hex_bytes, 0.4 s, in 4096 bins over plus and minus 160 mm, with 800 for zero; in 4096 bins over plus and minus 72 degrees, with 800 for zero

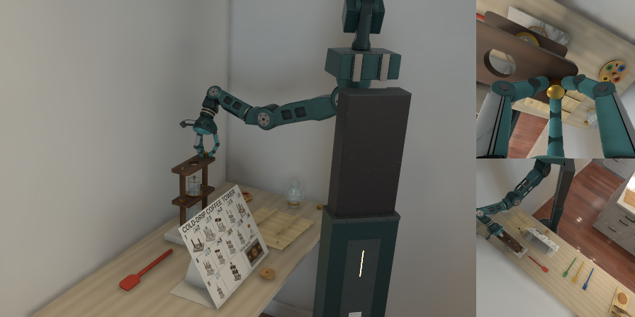R -115 763 2083, 0 100 0, 56 0 83, 23, tips 0 -20 151, 16 9 151, -18 10 151. Base. Camera 1094, 1 35 94, 100 -3 0

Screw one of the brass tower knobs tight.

8028047F97FC7FBAF1F9C8008E076B6FE76B71090E76B713800800800
